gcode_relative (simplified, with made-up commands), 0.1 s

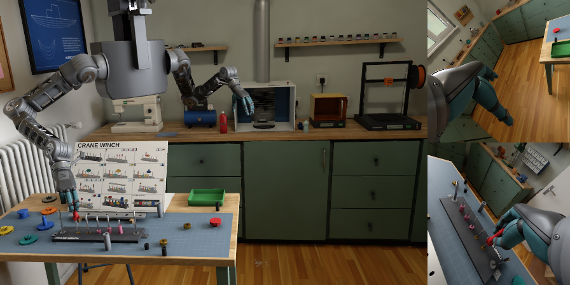R 405 -480 116, 7 1 -100, 97 -24 7, 6, tips 14 35 124, 24 56 125, 6 57 125, -10 43 55. L 303 438 309, 0 0 -100, -100 0 0, 96, tips 15 12 123, 21 -106 124, 4 -106 125, -13 -107 122. Base. Camera 1612 -774 660, -76 59 -28, 63 78 -5

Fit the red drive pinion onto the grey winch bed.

T1 G91 G1 X0.1 Y0.2 Z-1.1 A0.0 B0.0 C0.0 S0.0
T1 M100 (thumb) 0.3 0.9 -0.1
